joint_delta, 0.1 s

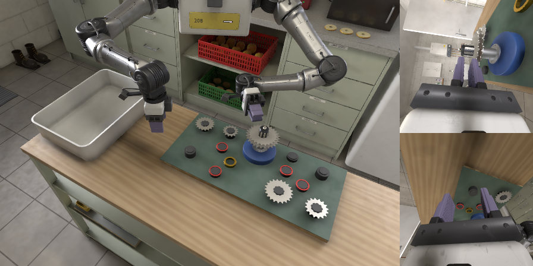R joints 84 29 -84 83 84 -93 -41, 602 -151 191, 0 0 -100, -100 -6 0, 55. L joints 53 41 -95 125 -36 -100 6, 483 178 133, 97 23 -5, -5 1 -100, 13. Torso joints 331. Base. Camera 1236 33 813, -69 -6 -72, -8 100 0

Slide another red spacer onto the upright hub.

L526510535551636518437500
